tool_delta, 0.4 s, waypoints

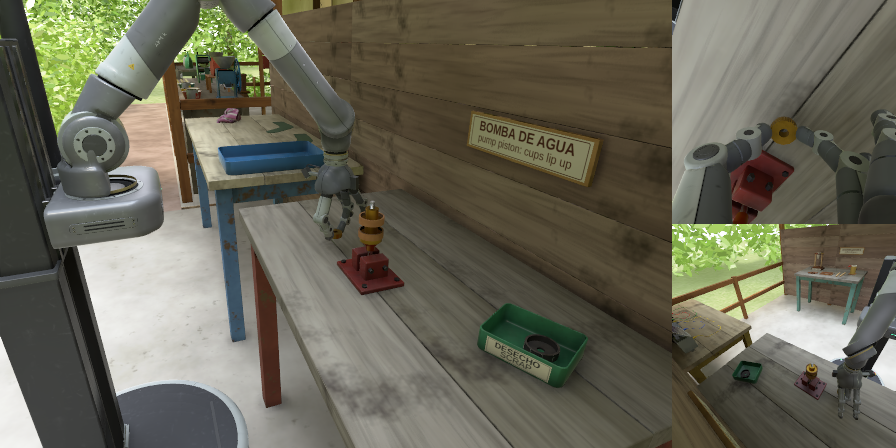R 3 450 1005, 1 100 0, 59 0 81, 29, tips 0 -27 175, 30 110 168, 0 25 178, -30 109 168. Camera 1334, 0 40 92, 100 -1 0

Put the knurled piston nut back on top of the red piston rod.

R469492407500501428485t500507498i500488507m500489497r500487507
